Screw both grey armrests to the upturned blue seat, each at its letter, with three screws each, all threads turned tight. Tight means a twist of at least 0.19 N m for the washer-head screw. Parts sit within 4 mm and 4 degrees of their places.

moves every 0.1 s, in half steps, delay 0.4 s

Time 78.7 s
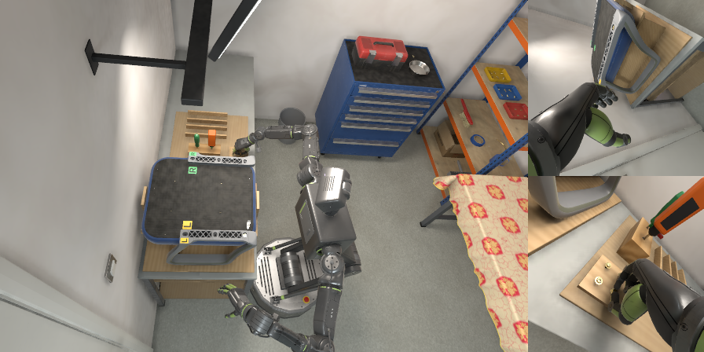C558 R521929550499600500400499491000t517534606i519555608m506543567r490540560l479540554e610850537 L509848313443581491514499401073t515497625i521409626m504409625r487409622l473408608e597844275

R500406498e520492498
R500396498m500500502r500500501e516496497
R500392498
R500390498
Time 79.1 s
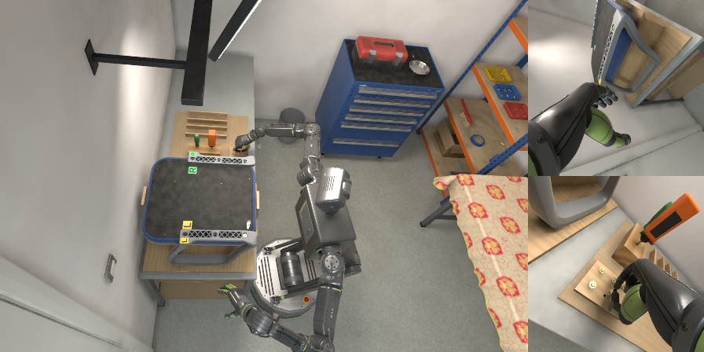C558 R521920550499600500400499491000t517534606i519555608m506544566r490541560l478540554e613848537 L509848313443581491514499401073t515497625i521409626m504409625r487409622l473408608e597844275

R500392498
R498390498t501503499i501497498
R497392492t501504499i501496498m500500499r500501499e482494504
R494396481l501500499
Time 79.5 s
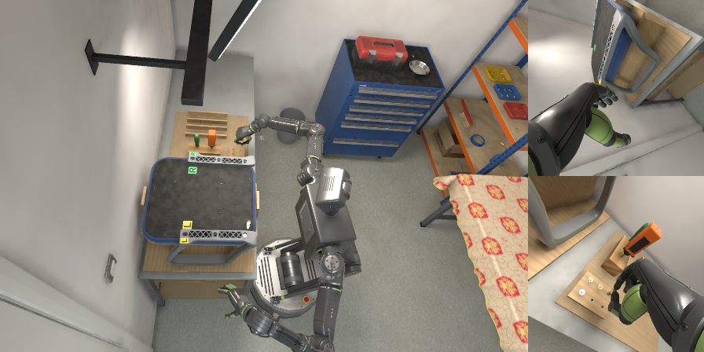C558 R521899550499600500400499491000t517534606i519555608m506544568r490541560l478540554e617847537 L509847313443581491514499401073t515497625i521409626m504409625r487409622l473408608e597843275

R489398469t500504498
R482406452498498498500m500500499
R476420436498496500500
R469436419500494500500
